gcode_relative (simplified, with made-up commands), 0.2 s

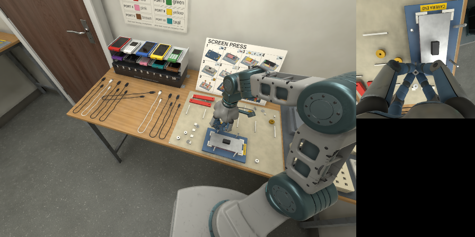R 456 30 73, 0 0 -100, -49 87 0, 10, tips 0 -14 157, 14 0 157, 0 15 157, -15 0 157. Base. Camera 13 173 692, 59 8 -80, 13 -99 0

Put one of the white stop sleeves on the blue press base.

G91 G1 X0.0 Y0.1 Z-2.4 A0.0 B0.0 C0.0 S0.0
